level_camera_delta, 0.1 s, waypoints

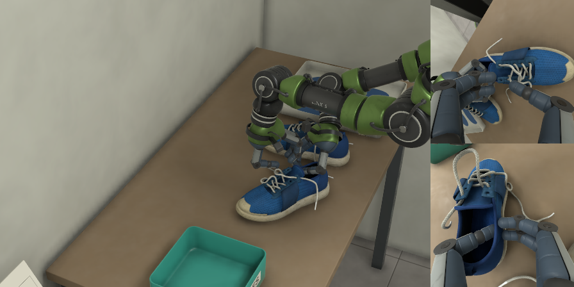R 202 1159 1464, -58 75 -32, -48 0 88, 1, tips 0 -14 127, 12 3 127, -12 6 128. L 159 1083 1403, 43 90 9, -86 44 -26, 20, tips 0 19 129, 12 -17 131, -12 -18 131. Base. Camera 1213, -1 59 81, 100 1 0

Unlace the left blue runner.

R502507500500499499499t500514491i500493496m500491495 L504509496494533503491t500497499i500503499m500503499 B500500500
